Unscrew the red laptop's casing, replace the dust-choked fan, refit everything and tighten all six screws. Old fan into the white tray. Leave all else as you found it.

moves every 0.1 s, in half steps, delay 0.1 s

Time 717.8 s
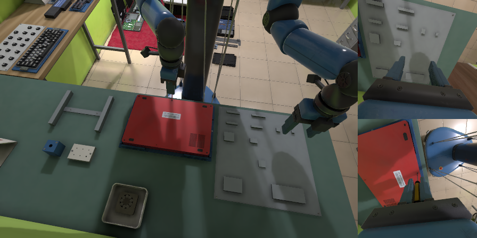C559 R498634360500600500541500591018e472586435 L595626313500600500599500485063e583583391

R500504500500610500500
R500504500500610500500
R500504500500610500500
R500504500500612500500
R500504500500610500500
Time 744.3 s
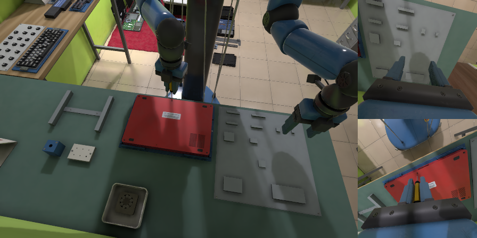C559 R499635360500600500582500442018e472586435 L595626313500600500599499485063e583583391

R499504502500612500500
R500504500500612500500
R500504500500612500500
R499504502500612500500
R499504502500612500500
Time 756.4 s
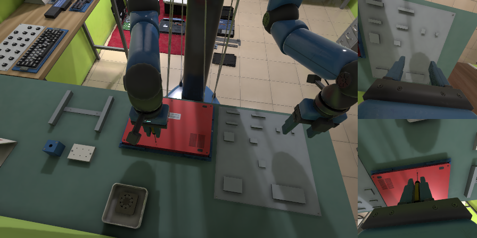C559 R486630313500600500401500511018e478577393 L595626313500600500599500485063e583583391

hold
hold
hold
R501504498
R500510496
R499510497
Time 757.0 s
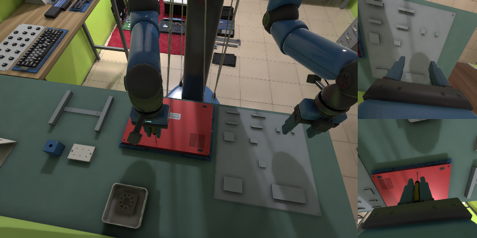C559 R486631313500600500401500511018e478577392 L595626313500600500599500485063e583583391

R498508499
R500506500
R500506500
hold
R500502500
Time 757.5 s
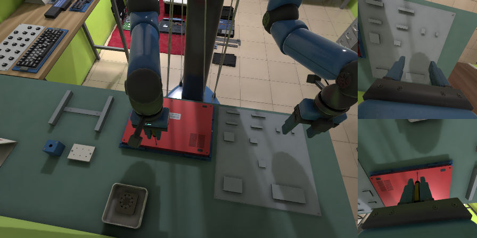C559 R486633312500600500401500511018e478577392 L595626313500600500599499485063e583583391

R500502500
R500502500
R500502500
hold
hold
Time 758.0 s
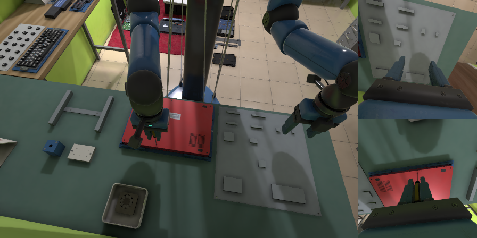C559 R486634312500600500401500511018e478577392 L595626313500600500599499485063e583583391

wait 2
R500502500
R499504502
R499504502500508500500
R499504502500546500500
R497504501500588500500
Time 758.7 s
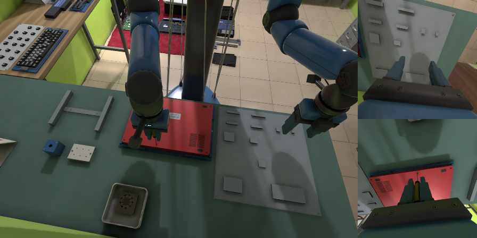C559 R486634312500600500402500518018e478577392 L595626313500600500599500485063e583582391

R497504501500606500500
R499504502502610501500
R500504500502610501500
R499504502500610500500
R499504502500610500500
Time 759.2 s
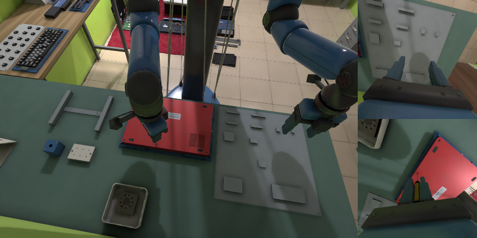C559 R486634312500600500462500593018e477577392 L595626313500600500599500485063e583583391

R499504502500610500500
R500504500502610501500
R500504500502610501500
R500504500500612500500
R499504502500612500500
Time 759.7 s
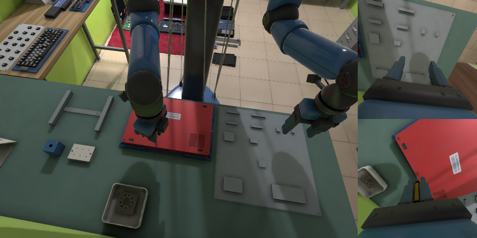C559 R486634312500600500552500585018e478577392 L595626314500600500599500485063e583583391

R499504502500610500500
R499504502500610500500
R500504500500610500500
R500504500500610500500
R500504500500610500500
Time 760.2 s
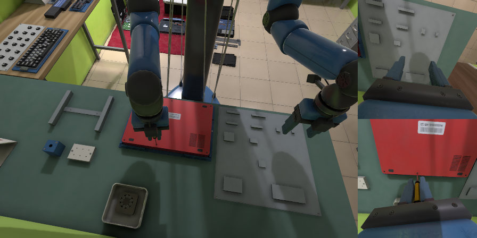C559 R486634312500600500599500487018e478577392 L595626313500600500599500485063e583583391

R498504499500610500500
R498504499500612500500
R497504501500612500500
R499504502500610500500
R500504500500610500500
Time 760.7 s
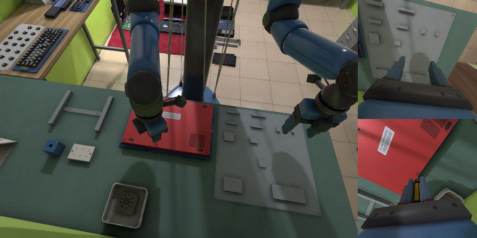C559 R486634312500600500539500408018e477577392 L595626313500600500599500485063e583583391

R500504500499610502500
R500504500499610502500
R498504499500610500500
R497504501500612500500
R499504502500612500500
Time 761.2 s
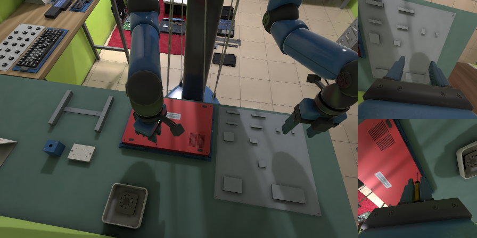C559 R486634312500600500449500414018e478577392 L595626314500600500599500485063e583583391

R500504500500602500500
R500504500500564500500
hold
hold
hold
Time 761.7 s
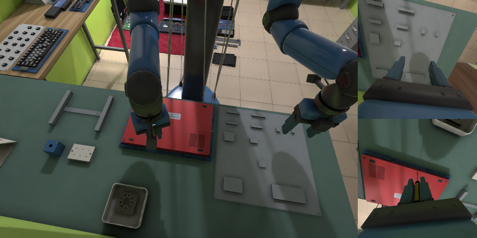C559 R486634312500600500405500468018e477577392 L595626314500600500599500485063e583583391

R500498500
R499492502500494500500
R499492502500456500500
R499494502500412500500
R500496500500394500500
R500498500500392500500
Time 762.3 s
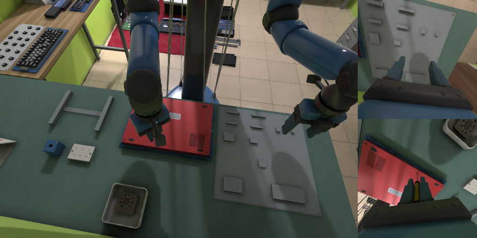C559 R486633312500600500429500430018e477577392 L595626313500600500599499485063e583583391

R499498502500392500500
R499498502500392500500
R500498500500390500500
R502496501500390500500
R501496503500392500500
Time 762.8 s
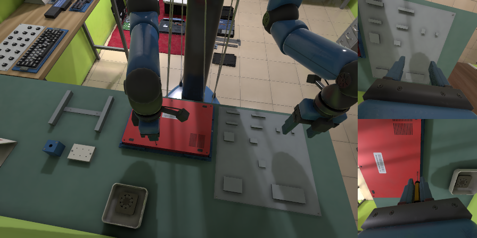C559 R486633313500600500524500403018e477577392 L595626313500600500599499485063e583583391

R499498502500392500500
R500498500500390500500
R500498500500390500500
R500498500500392500500
R499496502500390500500
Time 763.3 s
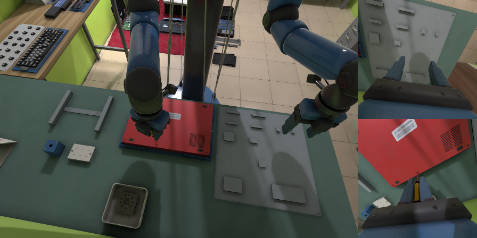C559 R486632313500600500593500462018e477577392 L595626313500600500599499485063e583583391

R499496502500390500500
R499498502500392500500
R500498500500392500500
R500498500500390500500
R502498501500390500500
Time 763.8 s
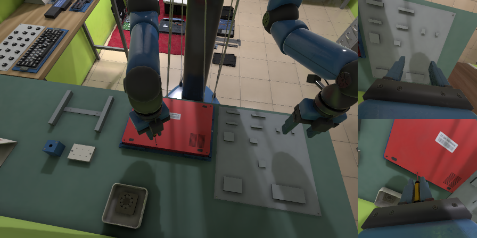C559 R486631313500600500573500569018e477577392 L595626313500600500599499485063e583583391

R501496503500390500500
R499496502500390500500
R499498502500392500500
R500498500500392500500
R500498500500392500500
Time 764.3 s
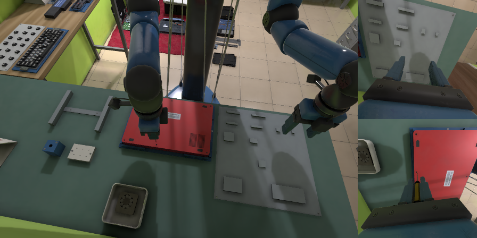C559 R486631313500600500477500597018e478577392 L595626313500600500599499485063e583583391

R500498500500390500500
R501498503498390499500
R501496503498392499500
R500496500500398500500
R500498500500436500500
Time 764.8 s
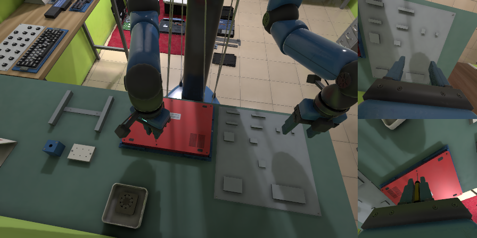C559 R486630313500600499405500530018e478577393 L595626313500600500599499485063e583583391

hold
R500500500500498500500
hold
hold
R499506497
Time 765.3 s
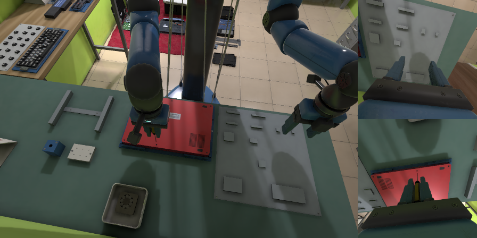C559 R486630313500600500401500512018e478577393 L595626313500600500599499485063e583583391

R498514495
R500516496
R501512498
R500508500
R499508502500506500500
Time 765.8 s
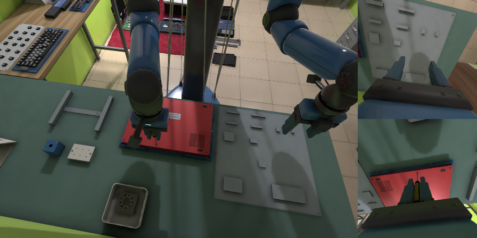C559 R486634312500600500401500512018e478577392 L595626313500600500599499485063e583583391

R500504500500546500500
R500502500500588500500
R500502500500606500500
R500502500500608500500
R500502500500608500500
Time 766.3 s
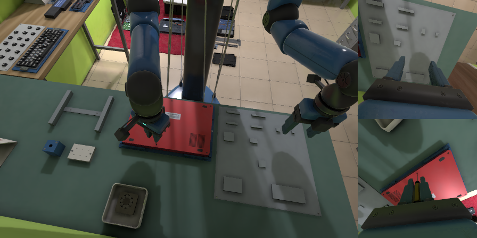C559 R486634312500600500428500570018e478577392 L595626313500600500599499485063e583583391

R500504500500610500500
R500504500500610500500
R498502499500610500500
R498502499500608500500
R498504499500608500500
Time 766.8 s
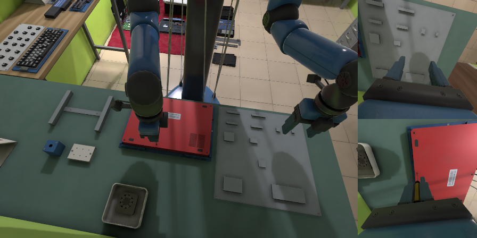C559 R486634312500600500524500597018e477577392 L595626314500600500599500485063e583583391

R500502500499610502500
R500504500499610502500
R500504500500608500500
R500502500500608500500
R498502499500610500500
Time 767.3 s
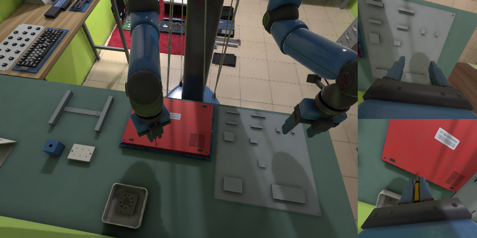C559 R486634312500600500596500528018e478577392 L595626314500600500599500485063e583583391

R498502499500610500500
R500502500500610500500
R500502500500608500500
R500502500500608500500
R500504500500610500500
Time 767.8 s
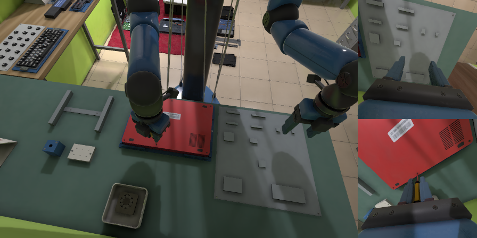C559 R486634312500600500573500431018e477577392 L595626313500600500599499485063e583583391

R500504500499610502500
R498502499499608502500
R498502499500608500500
R498504499500610500500
R500502500500610500500
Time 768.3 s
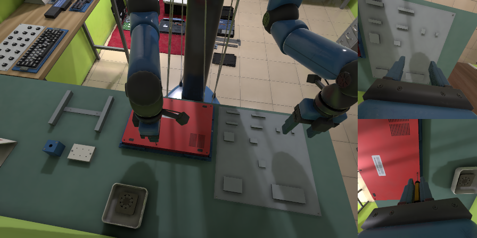C559 R486634312500600500477500403018e477576392 L595626313500600500599500485063e583583391

R500504500499610502500
R500504500499608502500
R498502499499602502500
R498502499500562500500
R498502499500522500500
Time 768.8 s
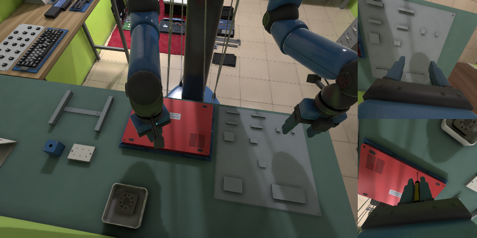C559 R486634312500600500409500459018e478577392 L595626314500600500599500485063e583583391

hold
hold
R500498500
R500494500500490500500
R500494500500452500500
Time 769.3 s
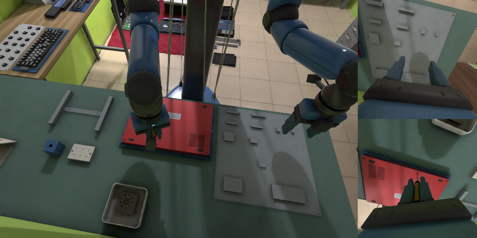C559 R486634312500600500405500468018e477577392 L595626313500600500599500485063e583583391

R500496500500412500500
R500498500500394500500
R500498500500392500500
R500500500500392500500
R500500500500392500500
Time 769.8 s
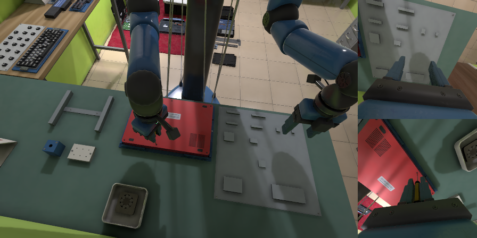C559 R486634312500600500463500407018e478577392 L595626313500600500599499485063e583583391

R500500500501392498500
R500498500501390498500
R500498500500390500500
R499500502500390500500
R501500503500392500500
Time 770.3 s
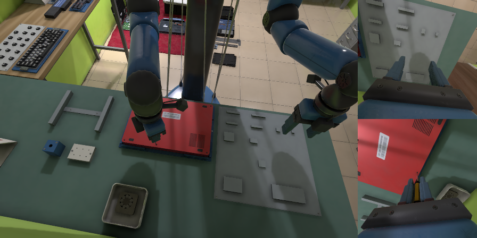C559 R486634312500600500562500421018e478577392 L595626313500600500599499485063e583583391

R500500500500392500500
R500498500500390500500
R500498500500390500500
R500500500500392500500
R500500500500392500500
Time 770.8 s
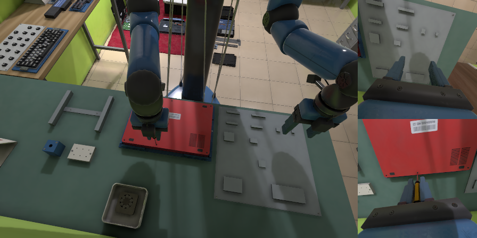C559 R486634312500600500599500514018e478577392 L595626313500600500599499485063e583583391

R500498500500390500500
R500498500500390500500
R500500500500392500500
R499500502500392500500
R499500502500390500500
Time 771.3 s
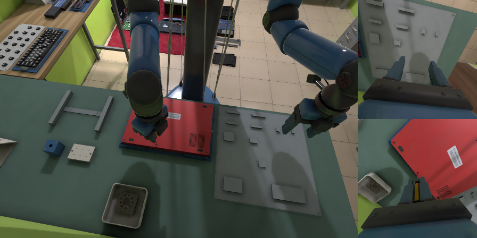C559 R486634312500600500548500588018e478577392 L595626313500600500599499485063e583583391

R500500500500390500500
R500498500500392500500
R500498500500392500500
R500500500500390500500
R500500500500390500500
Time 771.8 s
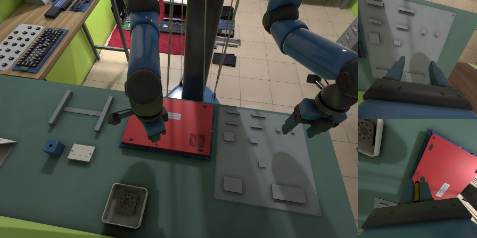C559 R486634312500600500440500580018e478577392 L595626313500600500599499485063e583583391

R500500500500390500500
R500502500501398498500
R500504500501438498500
R500504500500486500500
R499504502500542500500
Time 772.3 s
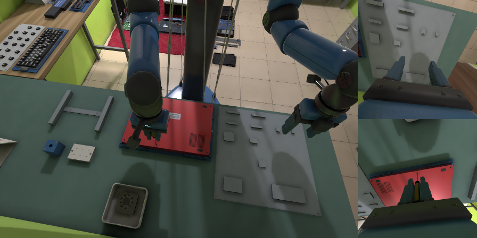C559 R486634312500600500401500513018e477576391 L595626313500600500599499485063e583583391

R499502502500588500500
R500502500500608500500
R500502500500610500500
R500502500500610500500
R500502500500610500500
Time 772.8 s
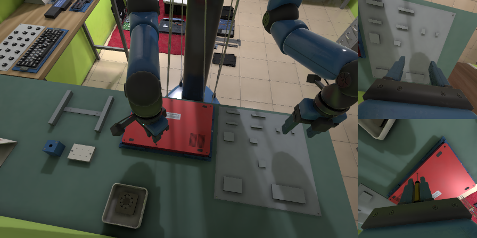C559 R486634312500600500444500583018e477577392 L595626313500600500599499485063e583583391

R500502500499610502500
R500502500499610502500
R500502500500610500500
R500502500500610500500
R500502500500608500500
